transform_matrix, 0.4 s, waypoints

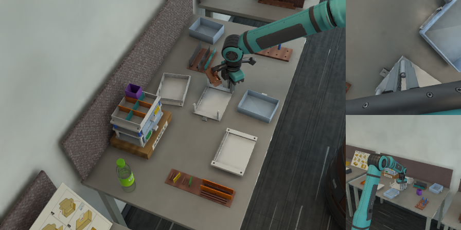R 739 372 675, 0 -1 -100, -94 33 0, 10. Camera 94 1246 1860, 48 -39 -78, -70 -71 -8
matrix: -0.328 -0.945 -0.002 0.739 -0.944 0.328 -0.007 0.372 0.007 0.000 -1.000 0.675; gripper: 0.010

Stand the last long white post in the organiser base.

matrix: -0.328 -0.945 -0.003 0.738 -0.944 0.328 -0.007 0.373 0.008 0.001 -1.000 0.673; gripper: 0.030
